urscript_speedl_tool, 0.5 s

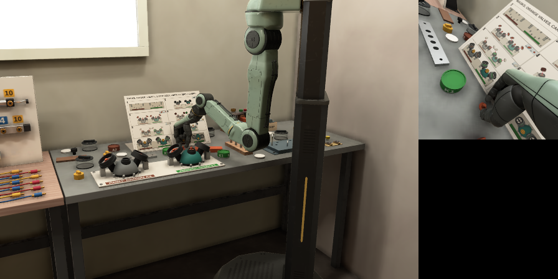R -130 548 1843, 1 100 0, -82 1 57, 9, tips 19 36 148, 21 76 150, 8 52 89, -13 49 80. Base. Camera 568, 0 27 96, 100 0 0

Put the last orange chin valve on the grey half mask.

speedl(in_tool([0.000, -0.001, 0.011, 0.00, 0.00, 0.00]), a=5)
rq_move(255)
set_thumb([0.000, 0.008, 0.000])
set_index([0.003, -0.014, 0.000])
set_middle([0.000, 0.000, 0.000])
set_ring([0.000, 0.000, 0.000])
set_base([0.000, 0.000, 0.000])
